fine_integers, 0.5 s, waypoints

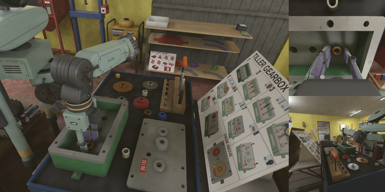R 433 -289 44, 1 -1 -100, -25 -97 1, 37. Base. Camera 558 -651 480, 9 81 -58, 100 -7 6
43302,-28937,4354,31101,-3894,156,3749,0,0,0

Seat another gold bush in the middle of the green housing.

43978,-22356,9497,31153,-3791,35,4147,1,13,3
